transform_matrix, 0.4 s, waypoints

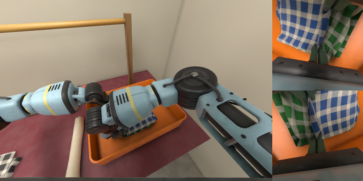R 381 63 839, 20 -31 -93, 38 -85 37, 4. L 480 103 842, 10 -36 -93, -37 85 -37, 4. Base. Head 0 45. Camera 195 0 1314, 71 0 -70, 0 -100 0
right matrix: 0.905 0.375 0.200 0.381 0.422 -0.851 -0.313 0.063 0.053 0.367 -0.929 0.839; gripper: 0.004
left matrix: -0.922 -0.374 0.098 0.480 -0.383 0.852 -0.358 0.103 0.050 -0.367 -0.929 0.842; gripper: 0.004
base: 0.000 0.000 0.000
head: 0.001 0.782

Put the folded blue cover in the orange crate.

right matrix: 0.905 0.378 0.193 0.377 0.422 -0.851 -0.312 0.071 0.046 0.364 -0.930 0.839; gripper: 0.026
left matrix: -0.923 -0.373 0.098 0.477 -0.382 0.852 -0.359 0.110 0.050 -0.369 -0.928 0.842; gripper: 0.026
head: 0.001 0.786
